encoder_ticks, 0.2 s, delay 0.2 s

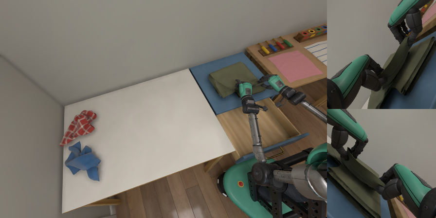R joints 5 6 -17 93 -18 -8 18, 584 -89 879, 75 11 -66, 62 25 75, 0, tips 18 33 123, 21 50 126, 4 45 125, -13 47 121, -28 49 109. L joints 12 9 -24 90 2 -13 -7, 595 50 878, 72 -9 -69, -57 47 -67, 1, tips 18 -33 123, 21 -50 126, 5 -46 126, -12 -47 122, -28 -84 110. Torso joints 312. Base. Camera 120 654 1714, 51 -9 -86, -31 -95 -9
2102,2116,1858,3112,1838,1957,2251,0,18,33,123,21,50,126,4,45,125,-13,47,121,-28,49,109,2181,2154,1778,3077,2070,1903,1971,1,18,-33,123,21,-50,126,5,-46,126,-12,-47,122,-28,-84,110,312,0,0,2048

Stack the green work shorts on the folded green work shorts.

2102,2117,1858,3113,1838,1955,2251,49,15,12,124,21,82,126,4,77,126,-13,79,123,-29,79,110,2185,2159,1774,3074,2076,1902,1972,49,15,-12,124,21,-81,125,4,-78,126,-13,-81,123,-28,-83,110,312,0,0,2048
